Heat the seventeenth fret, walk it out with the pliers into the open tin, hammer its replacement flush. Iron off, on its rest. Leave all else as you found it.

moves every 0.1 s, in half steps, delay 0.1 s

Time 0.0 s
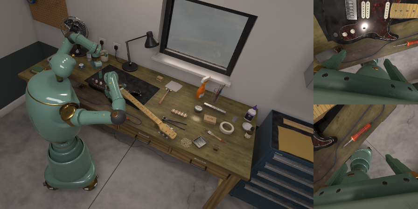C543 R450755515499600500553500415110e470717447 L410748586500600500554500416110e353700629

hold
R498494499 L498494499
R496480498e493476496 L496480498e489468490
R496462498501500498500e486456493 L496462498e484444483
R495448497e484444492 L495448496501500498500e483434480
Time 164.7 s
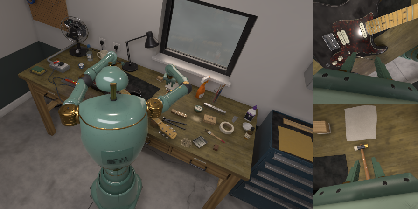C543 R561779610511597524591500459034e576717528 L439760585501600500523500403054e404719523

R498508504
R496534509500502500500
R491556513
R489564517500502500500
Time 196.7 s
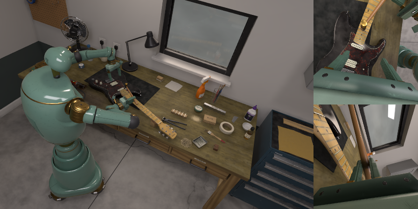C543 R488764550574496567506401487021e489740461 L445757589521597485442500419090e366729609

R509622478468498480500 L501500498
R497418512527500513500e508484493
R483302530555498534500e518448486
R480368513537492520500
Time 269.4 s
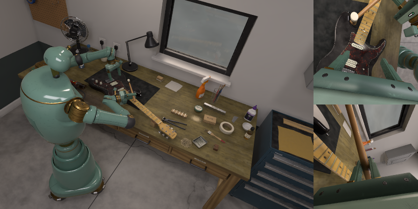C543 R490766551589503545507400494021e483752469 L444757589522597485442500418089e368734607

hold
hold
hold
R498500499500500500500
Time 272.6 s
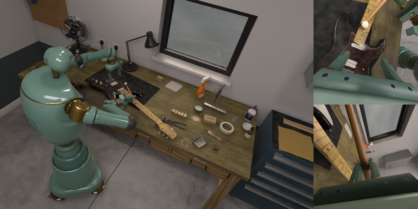C543 R490766549588501548505400494020e485749465 L445757589521597485442500418089e368735607

R504448529513518515500
R501592489470508498500e484528505
R496700454437498483500e485540481
R499548484486498493500e500508491
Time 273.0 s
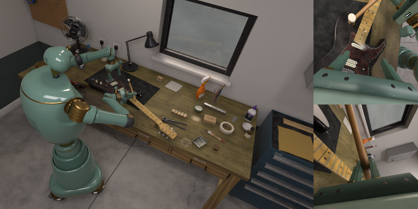C543 R491773551592509538508400503020e482753472 L444757589521597485442500418089e368735607

R504350533548504515500e510472516
R499458511510500507500e504490502
R493642463455494487500e490526484
R501540485490498493500e499508493
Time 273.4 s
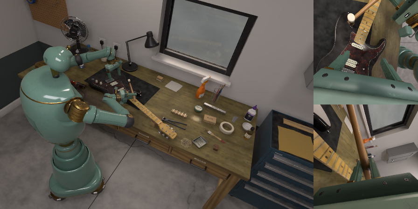C543 R490773551592509539509400504021e482753472 L444757589522597485442500418089e368734607

R505354531548504515500e508474520
R497456510510502507500e505490504
R492648462453496486500e489528486
R499566479480498490500e496514489
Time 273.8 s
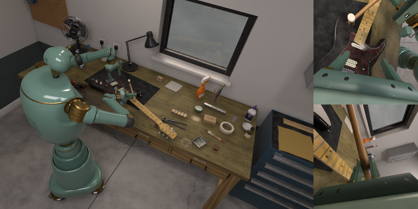C543 R490773551592509539509400504021e482753472 L444757589522597485442500418089e368735607

R505384522538500510500e511476505
R496396505531490504500e524462483
R488504465505478485500
R494540462493482483500
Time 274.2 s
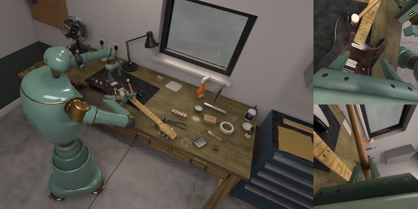C543 R490766550589504545506400495021e483751469 L444757589522597485442500418089e368735607

R501520480
hold
hold
hold
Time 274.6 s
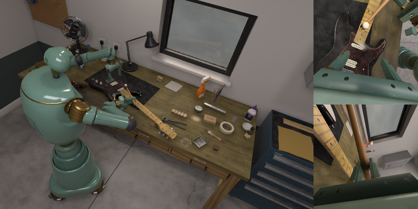C543 R490770546587500549501400499020e485750464 L445757589521597485442500418089e368735607

hold
R494470504514496503500
R488438510528494507500
R486424511533492510500e507482499
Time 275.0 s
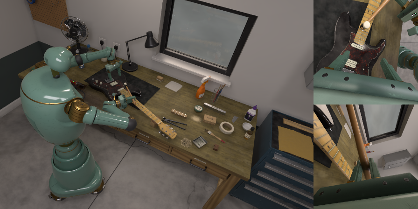C543 R489766547586498551502400493020e485749464 L445757589521597485442500418089e368735607

R491452505524492505500
R507596486478496487500e495514497
R519704471441502471500e482540505
R504550491486500493500e496510500
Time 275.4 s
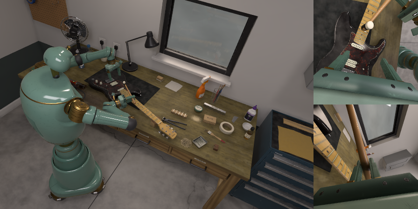C543 R489774546584496554499400495021e486748463 L444757589521597485442500418089e368735607

R484352519544498524500e513470495
R494456504508500506500e506488496
R511646477458502477500e484532505
R505540494490500493500e496510500
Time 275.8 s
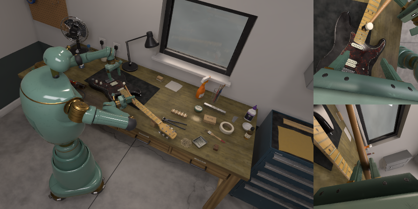C543 R489774546584497554499400496021e486748464 L444757589522597485442501418089e368735607

R486354520544498524500e513470495
R494454504508500506500e508486497
R510648476456500476500e486532506
R508570488481500489500e494516499
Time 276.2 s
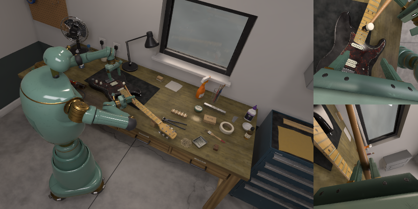C543 R489774546584497554498400496021e486748464 L444757589522597485442501418089e368735607

R493382514533500519500e512474495
R492390512519508516500
R504496495487514500500
R511536492480510495500
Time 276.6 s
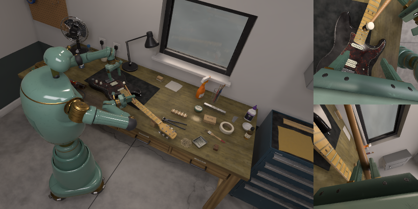C543 R489766547586498551502400493021e486748464 L444757589522597485442501418089e368735607

hold
hold
hold
hold
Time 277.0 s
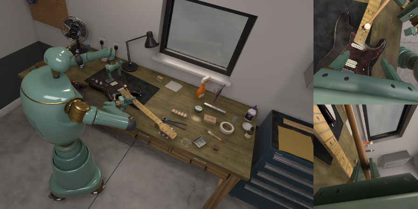C543 R490770546587500548500400500021e485750464 L445757589521597485442500418089e368735607

hold
R510478507502490501500 L508500493476490499500
R518458513502480501500 L513500486450480498500
R521450517502476501500e531416477 L515502487442476496500
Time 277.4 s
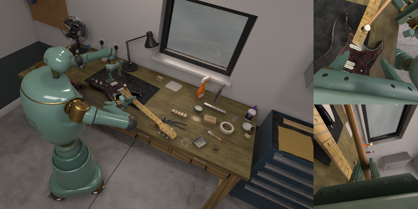C543 R491767547585500553500400500021e486748464 L446757588523594475446491416089e368735607

R521450517504474502500 L517500488442476496500
R521448517503474504500 L520498487440476495500
R518454513501476503500 L520496487440476495500
R510470507502486501500 L518496491442476496500
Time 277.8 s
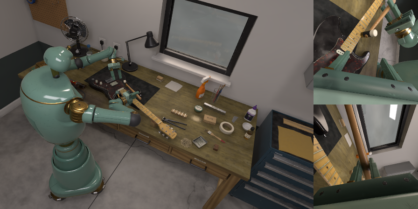C543 R496757551573500568501400499021e491731458 L450758585532575442460455420089e366742605

R504488502502494501500 L518494491442476496497
L519494494442476496500
L521494494442476496500
L521494494442476496500
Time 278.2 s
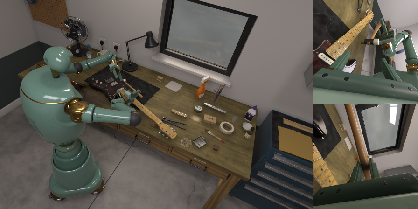C543 R497755552570500571501400499021e492726455 L454756584546544423472425440086e364751603

L520492496442476496500
L519492498440476495500
L516494499445478495500
L509496500465486498500
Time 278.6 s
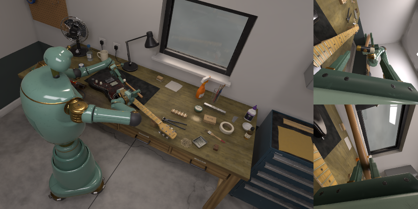C543 R497754552570500571501400499021e492726455 L458755583560508421478406473086e362762597

hold
L501498498498498499500
R498498499
hold
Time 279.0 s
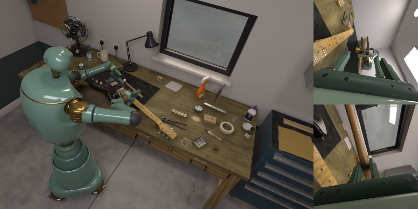C543 R497754552570500571501400499021e492726455 L459755583564500423479404482086e360767594

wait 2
L513504482500496500497
L530508466500492500500
L536506458
L534500463
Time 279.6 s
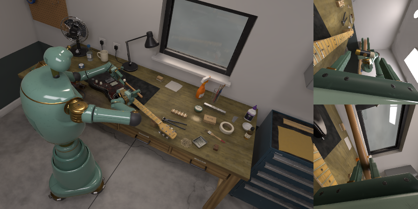C543 R497754552570500571501400499021e492726455 L463756580566500425479404482083e361769592

L520498477
L506498492500498500500
hold
L497500501500500500460
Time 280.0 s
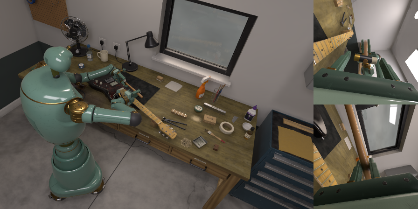C543 R497754552570500571501400499021e492726455 L467756575567500426479404481083e364769589

L498500499500500500460
L498498499500500500460
L498498499500500500490
L498498499500500500490
